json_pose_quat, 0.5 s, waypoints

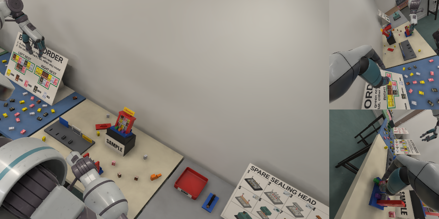R 437 5 45, 49 0 -87, 17 98 9, 4, tips 21 40 153, 24 72 155, 8 56 79. L 674 564 328, -1 0 -100, -26 96 0, 16, tips 22 -32 153, 23 -84 154, 9 -54 93. Base. Camera -224 -643 1274, 69 30 -66, 53 -83 17
{"right": {"position": [0.437, 0.005, 0.045], "rotation": [0.251, 0.094, 0.963, 0.024], "gripper": 0.004, "thumb": [0.021, 0.040, 0.153], "index": [0.024, 0.072, 0.155], "middle": [0.008, 0.056, 0.079]}, "left": {"position": [0.674, 0.564, 0.328], "rotation": [0.003, 0.133, -0.991, -0.001], "gripper": 0.016, "thumb": [0.022, -0.032, 0.153], "index": [0.023, -0.084, 0.154], "middle": [0.009, -0.054, 0.093]}, "base": [0.000, 0.000, 0.000]}

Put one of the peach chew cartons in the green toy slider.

{"right": {"position": [0.439, 0.004, 0.045], "rotation": [0.251, 0.093, 0.963, 0.024], "gripper": 0.001, "thumb": [0.020, 0.040, 0.153], "index": [0.024, 0.071, 0.155]}, "left": {"gripper": 0.017, "index": [0.022, -0.084, 0.154]}}
